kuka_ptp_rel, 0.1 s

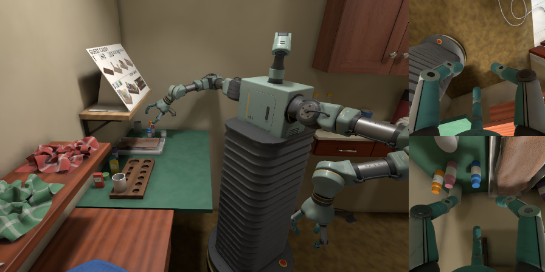R joints 102 112 -112 110 67 -62 11, 325 -699 972, 49 -43 -76, 86 40 33, 79, tips 0 -48 146, 41 24 146, -41 24 146. L joints 25 96 -52 138 96 -80 -50, 244 415 904, 0 0 -100, 50 87 0, 60, tips 0 38 146, 33 -19 146, -33 -19 146. Torso joints 407. Base. Camera 857 648 1511, -52 -74 -43, -82 57 4

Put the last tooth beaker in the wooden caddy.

R: PTP_REL {A1 1.12, A2 -1.14, A3 -0.84, A4 -5.57, A5 2.69, A6 2.69, A7 -5.86}
R: GRIP(79.6)
L: PTP_REL {A1 -0.09, A2 -0.16, A3 -0.13, A4 -0.12, A5 -0.27, A6 0.09, A7 0.01}
L: GRIP(59.8)
SET_torso({t1 1.4})
